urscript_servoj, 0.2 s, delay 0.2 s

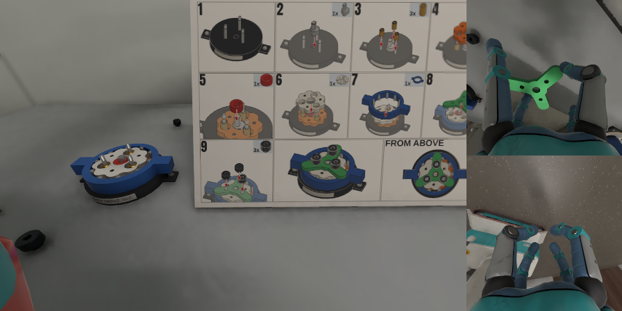R joints -12 51 -101 75 -41 -32 -24, -154 -412 451, -2 0 -100, -89 45 1, 30, tips 0 -22 123, 21 0 123, 0 22 123, -21 0 123. L joints 74 56 -62 77 -94 93 60, 552 321 922, -1 0 -100, 91 42 -1, 66, tips 0 40 123, 81 0 120, 0 -40 123, -82 0 120. Torso joints 410. Base. Head 34 34. Camera 150 50 1020, 68 47 -57, 56 -83 0
servoj([-0.2069, 0.8860, -1.7553, 1.3048, -0.7179, -0.5664, -0.4121]) # right
rq_move(194) # right
set_thumb([0.000, -0.022, 0.123]) # right
set_index([0.021, 0.000, 0.123]) # right
set_middle([0.000, 0.022, 0.123]) # right
set_ring([-0.021, 0.000, 0.123]) # right
servoj([1.2870, 0.9728, -1.0832, 1.3411, -1.6329, 1.6198, 1.0541]) # left
rq_move(121) # left
set_thumb([0.000, 0.040, 0.123]) # left
set_index([0.081, 0.000, 0.120]) # left
set_middle([0.000, -0.040, 0.123]) # left
set_ring([-0.082, 0.000, 0.120]) # left
set_torso([0.410])
set_base([0.000, 0.000, 0.0000])
set_head([0.5996, 0.6007])

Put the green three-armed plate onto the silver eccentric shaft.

servoj([-0.2053, 0.8867, -1.7558, 1.3060, -0.7153, -0.5659, -0.4137]) # right
set_middle([0.000, 0.021, 0.124]) # right
servoj([1.2847, 0.9764, -1.0827, 1.3432, -1.6321, 1.6193, 1.0522]) # left
rq_move(150) # left
set_thumb([0.000, 0.026, 0.120]) # left
set_index([0.086, 0.000, 0.117]) # left
set_middle([0.000, -0.019, 0.117]) # left
set_base([-0.025, -0.006, 0.1029])
set_head([0.5985, 0.6007])
